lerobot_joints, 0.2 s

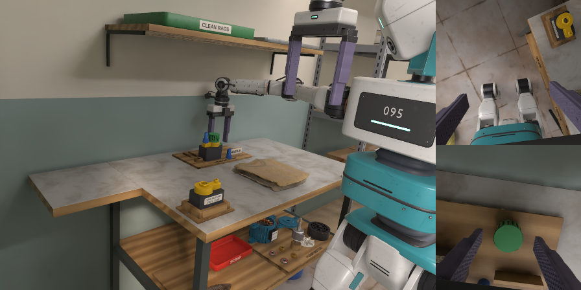R joints 88 105 -92 61 -88 87 -149, 188 -770 56, 0 0 -100, -97 -25 0, 81. L joints 140 -1 -100 68 140 -100 69, 369 -51 371, 0 0 -100, 0 -100 0, 128. Torso joints 302. Base. Camera 862 453 431, -47 -84 -27, -88 46 9
{"right_j1.pos": 88.1, "right_j2.pos": 105.2, "right_j3.pos": -91.5, "right_j4.pos": 60.7, "right_j5.pos": -87.9, "right_j6.pos": 87.3, "right_j7.pos": -148.9, "right_grip.pos": 63, "left_j1.pos": 140.3, "left_j2.pos": -0.8, "left_j3.pos": -100.2, "left_j4.pos": 68.0, "left_j5.pos": 140.5, "left_j6.pos": -100.0, "left_j7.pos": 68.6, "left_grip.pos": 100, "t1.pos": 302.1, "forward.pos": 0.0, "left.pos": 0.0, "turn_left.pos": 0.0}

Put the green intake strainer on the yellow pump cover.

{"right_j1.pos": 87.6, "right_j2.pos": 105.0, "right_j3.pos": -94.4, "right_j4.pos": 60.5, "right_j5.pos": -86.0, "right_j6.pos": 84.3, "right_j7.pos": -149.1, "right_grip.pos": 63, "left_j1.pos": 140.3, "left_j2.pos": -0.7, "left_j3.pos": -100.2, "left_j4.pos": 67.9, "left_j5.pos": 140.5, "left_j6.pos": -100.0, "left_j7.pos": 68.6, "left_grip.pos": 100, "t1.pos": 302.1, "forward.pos": 0.0, "left.pos": 0.0, "turn_left.pos": 0.0}
